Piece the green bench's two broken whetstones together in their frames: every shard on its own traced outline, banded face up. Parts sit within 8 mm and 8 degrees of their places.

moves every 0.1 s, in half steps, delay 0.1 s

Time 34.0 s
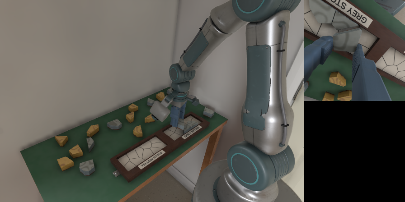C533 R536647428500600500444500417042e566510374

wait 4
R500496496
hold
hold
R500498498
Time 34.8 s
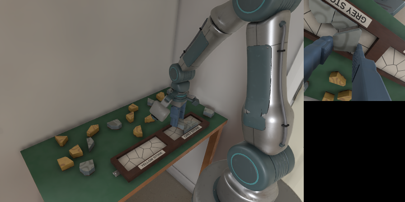C533 R536646428500600500444500417042e566509374

R500504498500498500500
R502512498
R504518496
R504516498
R504514498
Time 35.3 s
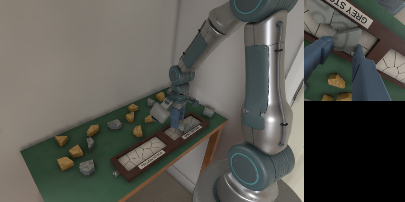C533 R537650428500600500445500416042e565511377

R502514496
R502514496
R502516496
R504512498
